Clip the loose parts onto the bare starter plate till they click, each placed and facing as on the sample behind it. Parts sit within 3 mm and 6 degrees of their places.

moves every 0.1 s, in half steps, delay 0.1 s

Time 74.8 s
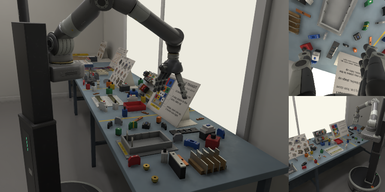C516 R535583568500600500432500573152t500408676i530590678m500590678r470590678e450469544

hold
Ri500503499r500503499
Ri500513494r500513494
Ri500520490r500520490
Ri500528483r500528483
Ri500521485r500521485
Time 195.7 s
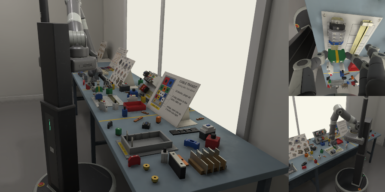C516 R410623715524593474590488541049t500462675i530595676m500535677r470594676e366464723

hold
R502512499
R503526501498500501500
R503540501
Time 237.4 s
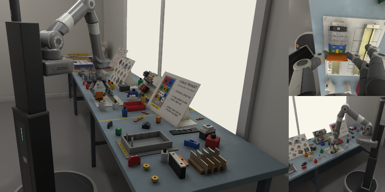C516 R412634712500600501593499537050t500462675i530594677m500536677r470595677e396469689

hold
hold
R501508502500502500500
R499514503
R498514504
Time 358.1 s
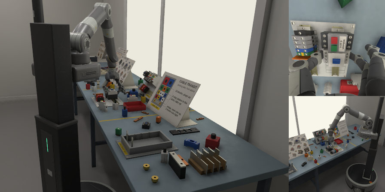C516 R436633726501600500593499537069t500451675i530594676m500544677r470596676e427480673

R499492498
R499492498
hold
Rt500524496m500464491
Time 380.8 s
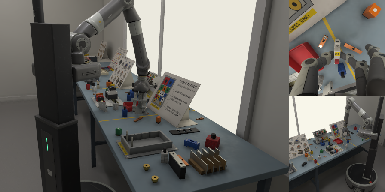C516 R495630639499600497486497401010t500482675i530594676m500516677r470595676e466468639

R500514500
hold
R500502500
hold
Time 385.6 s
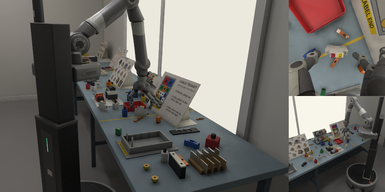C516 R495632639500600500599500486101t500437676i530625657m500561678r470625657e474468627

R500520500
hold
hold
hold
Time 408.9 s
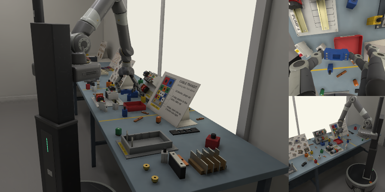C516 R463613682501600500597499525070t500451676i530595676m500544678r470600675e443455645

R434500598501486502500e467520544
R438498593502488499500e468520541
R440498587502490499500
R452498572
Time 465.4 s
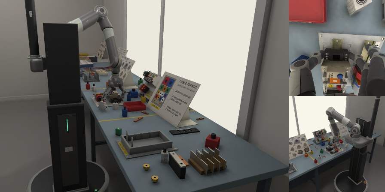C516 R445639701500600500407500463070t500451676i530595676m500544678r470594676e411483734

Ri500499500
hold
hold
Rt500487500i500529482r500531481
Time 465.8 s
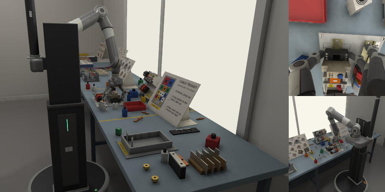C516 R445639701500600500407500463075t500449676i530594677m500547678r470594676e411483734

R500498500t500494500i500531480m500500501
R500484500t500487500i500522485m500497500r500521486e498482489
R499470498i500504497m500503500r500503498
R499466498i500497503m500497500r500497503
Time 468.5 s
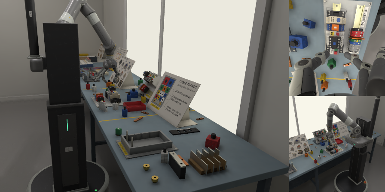C516 R431610731500600499407500463047t500464675i530624658m500534678r470625657e371462737

hold
hold
B495500495
B486500485
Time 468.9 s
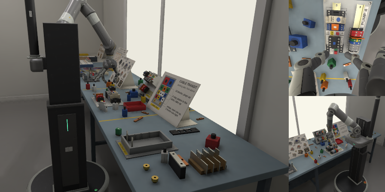C516 R431610730500600500407500463048t500464675i530624658m500535678r470625657e372461736

B477501473
R504498495 B468501463
B459502456
R501500497 B451502447
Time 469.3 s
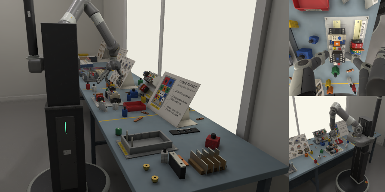C516 R444610709500600499404500473048t500464675i530624658m500535678r470625657e385462721

B446503440
B441504434
B437504431
B434504430
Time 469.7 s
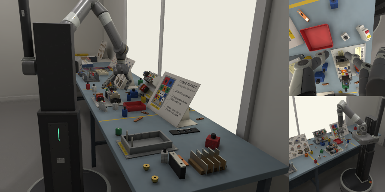C516 R461610666500600500400500493048t500464675i530624658m500535678r470625657e406462690

R499498498 B433504427
B434505427
B436505428
R500500500 B439504434
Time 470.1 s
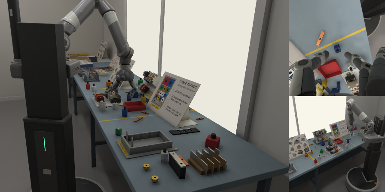C516 R469610615500600500401500516048t500464675i530624658m500535678r470625657e422461651

B443504440
B449503445
R499500503500500500500 B457503453
B464502461
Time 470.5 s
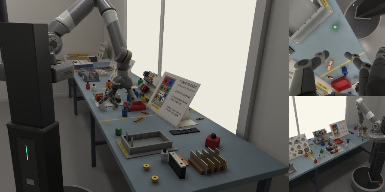C516 R468610574500600500406500533048t500464675i530624658m500535678r470625657e427462618

B473502471
B482501482
R501500504 B492501492
hold
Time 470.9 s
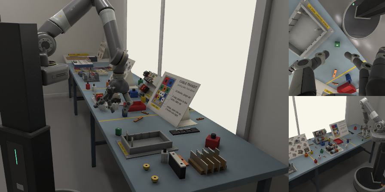C516 R465610560500600501408500539048t500464675i530624658m500535678r470625657e427461606

hold
hold
hold
hold
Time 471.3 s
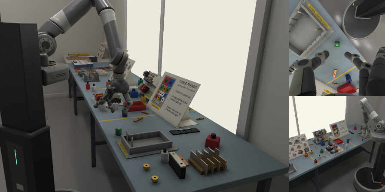C516 R465610560500600500408500539048t500464675i530624658m500535678r470625657e427462606

hold
hold
hold
hold
hold
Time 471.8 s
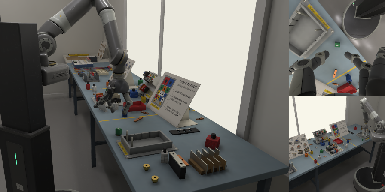C516 R465610560500600500408500539048t500464675i530624658m500535678r470625657e427462606

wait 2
R498518501
R499540503
R501564504
R501580504500502500500
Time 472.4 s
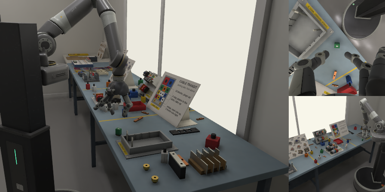C516 R465616561500600500408500539048t500464675i530624658m500535678r470625657e433467606

R498584504
R498578504
R497562502
R498542501
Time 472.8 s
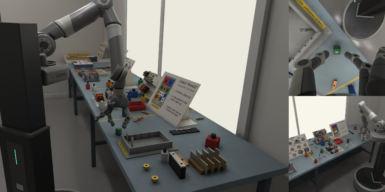C516 R465634562499600500408499540048t500464675i530624658m500535678r470625657e443480605

R500520500
hold
hold
hold
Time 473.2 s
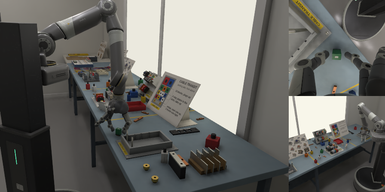C516 R465638562500600500408500540048t500464675i530624658m500535678r470625657e445482605

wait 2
Rt500503501m500495500
Rt500511501m500488500
Rt500512500m500488500
Rt500512500m500489500
Rt500510497i500499500m500486495r500499501
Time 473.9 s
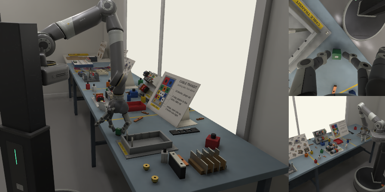C516 R465638562500600500408500540028t500473676i530624658m500524678r470625657e445482605

Rt500521491i500497503m500468485r500496504
Rt500532484i500494505m500453472r500492507
Rt500531485i500493506m500455474r500491507
Ri500492506m500454473r500492506
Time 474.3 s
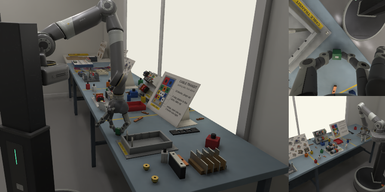C516 R465638562500600500408500540021t500477675i530618663m500521677r470619662e445482605

Ri500492506m500453473r500492506
Rt500530485m500453472r500492505
R500496500i500498501r500492505
R500480500
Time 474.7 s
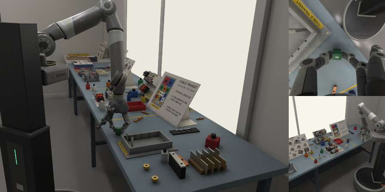C516 R465638562500600500408500540021t500477675i530609670m500521677r470608670e444482605

R499456503r500493504
R496430512500498500500
R495412528500496500500t500531485m500452471r500495503
R491420562500492500500e421434537
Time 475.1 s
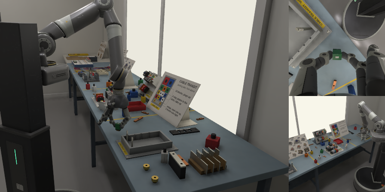C516 R465626564500600500408500539021t500477675i530603673m500521677r470601674e435470607

R488442596498488501500e417452549
R486470614498484501500e425476561
R483492621499482503500
R484500622501480502500
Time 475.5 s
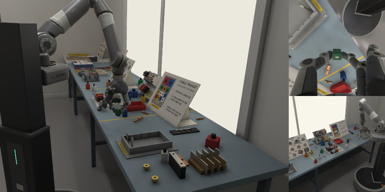C516 R462615585500600500404500529021t500477675i530603673m500521677r470600675e418463620

R484502622501480502500
R484500622501478502500
R482500623500476500500
R482500623500476500500
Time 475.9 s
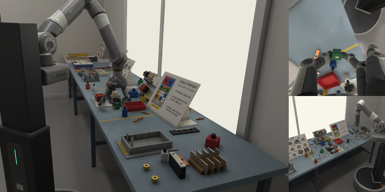C516 R458615612499600500401499513021t500477675i530603673m500521677r470600675e404465632

R483500621501476502500e452514535
R484500622501476502500e458516531
R485502619501478502500e449528542
R484500622503478501500e442538547
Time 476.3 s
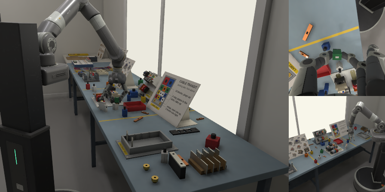C516 R454615640498600499400498495021t500477675i530603673m500521677r470600675e392470641

R484500622503478501500e451540541
R485500619500478500500e451548541
R485502619500478500500e457548537
R484502622500482500500e459554535
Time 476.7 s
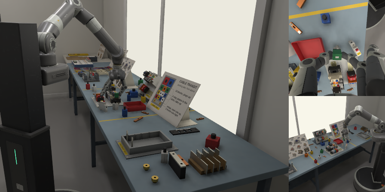C516 R451616667497600498403497478021t500477675i530603673m500521677r470600675e381481651

R485500619503484501500e467558533
R485500612503486501500
R487500598503488501500
R492500573503492501500e493536514
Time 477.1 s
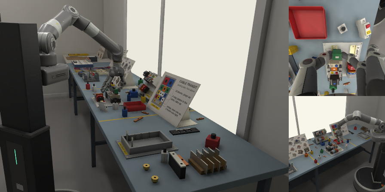C516 R447616693497600498406497466021t500477675i530603673m500521677r470600675e376492657

R496500547502496499500e487534513
R496500522e491520508
R499498506e497504502
Re500498500
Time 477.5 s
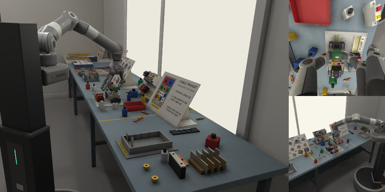C516 R446616702497600498407497463021t500477675i530603673m500521677r470600675e374497659

hold
hold
R499522498501498502500
R499542496
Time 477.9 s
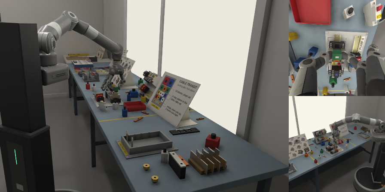C516 R446616702497600499407497463021t500477675i530603673m500521677r470600675e375498659

R499548496
R499540498
R499522498
hold
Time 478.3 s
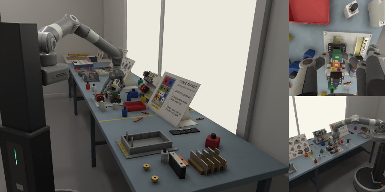C516 R446626701497600499407496463021t500477675i530603673m500521677r470600675e376503660

hold
R500500500
hold
hold
hold
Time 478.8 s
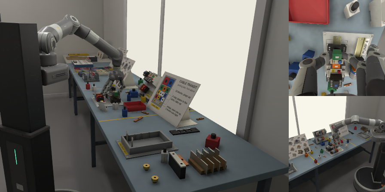C516 R446626701497600499407497463021t500477675i530603673m500521677r470600675e376503660

R499506498
R497514499
R498516501
R500514500
R500514500
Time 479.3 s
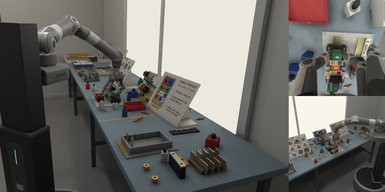C516 R445628701497600499407497463021t500477675i530603673m500521677r470600675e376505660

R500518500
R500524500m500451470
R500528500
R500526500t500532484m500450470
